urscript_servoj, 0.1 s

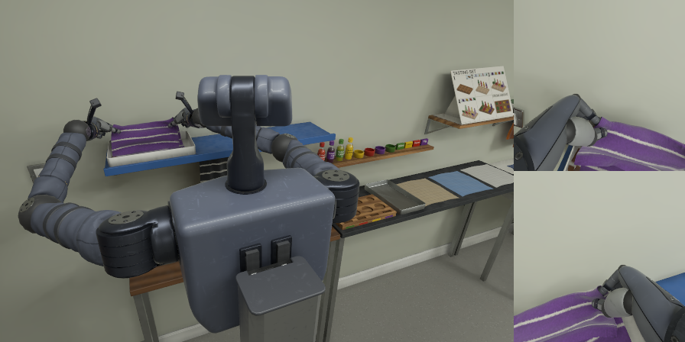R joints 87 9 -72 62 29 -48 110, 793 51 1418, 51 68 -53, 85 -48 20, 0, tips 14 41 125, 16 53 126, 6 45 62, -10 43 56, -22 42 51. L joints 77 41 -52 67 66 -39 62, 795 258 1419, 49 -70 -53, -87 -45 -20, 0, tips 15 -40 125, 16 -52 126, 7 -45 63, -10 -43 56, -22 -42 51. Torso joints 928. Base. Camera -455 174 1816, 83 -32 -45, -37 -93 -1
servoj([1.5149, 0.1646, -1.2483, 1.0902, 0.5148, -0.8326, 1.9160]) # right
rq_move(255) # right
set_thumb([0.014, 0.041, 0.125]) # right
set_index([0.016, 0.053, 0.126]) # right
set_middle([0.006, 0.045, 0.062]) # right
set_ring([-0.010, 0.043, 0.056]) # right
set_little([-0.022, 0.042, 0.051]) # right
servoj([1.3438, 0.7105, -0.9153, 1.1632, 1.1594, -0.6859, 1.0748]) # left
rq_move(255) # left
set_thumb([0.015, -0.040, 0.125]) # left
set_index([0.016, -0.052, 0.126]) # left
set_middle([0.007, -0.045, 0.063]) # left
set_ring([-0.010, -0.043, 0.056]) # left
set_little([-0.022, -0.042, 0.051]) # left
set_torso([0.928])
set_base([0.000, 0.000, 0.0000])

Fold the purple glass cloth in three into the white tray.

servoj([1.5224, 0.1822, -1.2778, 1.1248, 0.5495, -0.8572, 1.9113]) # right
rq_move(253) # right
set_thumb([0.016, 0.052, 0.121]) # right
set_index([0.018, 0.042, 0.122]) # right
set_ring([-0.011, 0.044, 0.055]) # right
set_little([-0.022, 0.042, 0.050]) # right
servoj([1.3352, 0.7307, -0.9243, 1.1976, 1.1565, -0.7115, 1.0780]) # left
set_thumb([0.015, -0.052, 0.122]) # left
set_index([0.018, -0.041, 0.122]) # left
set_ring([-0.010, -0.042, 0.056]) # left
set_base([0.000, 0.000, -0.0005])
